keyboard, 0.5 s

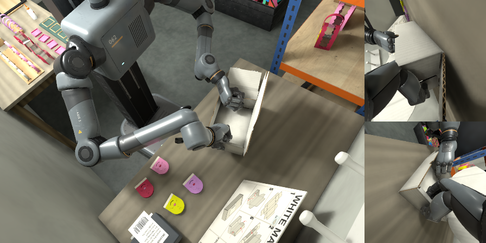R 34 826 335, 30 92 -26, 41 12 90, 5, tips 15 35 121, 24 57 121, 6 57 121, -14 43 56. L 136 826 513, 89 42 -19, 22 -3 97, 0, tips 17 -36 107, 24 -51 110, 6 -45 63, -14 -43 57. Base. Camera 869, -13 87 47, 99 15 0

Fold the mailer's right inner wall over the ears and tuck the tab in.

R> s1 k1 z6 thumb 0 -7 2 index 0 5 2 middle 0 3 2 ring 0 -3 10 L> r1 s1
